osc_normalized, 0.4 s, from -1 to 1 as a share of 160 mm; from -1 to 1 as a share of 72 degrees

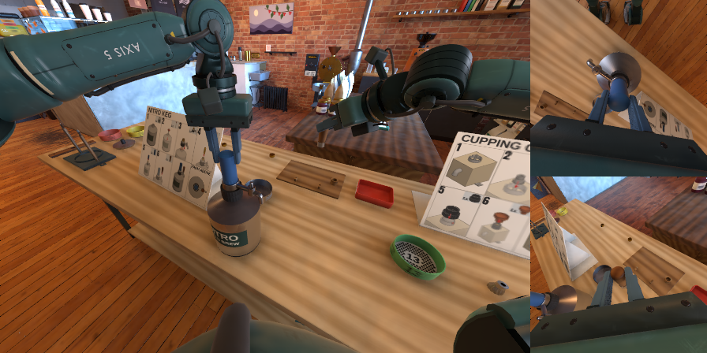R 509 -219 310, 76 28 -58, 34 -94 0, 22. L 446 23 280, 0 0 -100, 24 97 0, 33. Base. Head -8 37. Camera 115 -13 472, 79 -11 -60, -14 -99 0

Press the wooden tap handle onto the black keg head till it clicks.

[0.000, 0.000, 0.000, 0.000, 0.000, 0.000, 0.82, -0.001, 0.002, 0.002, -0.002, -0.002, -0.157, 0.56, 0.000, 0.000, 0.000, 0.000, 0.000]
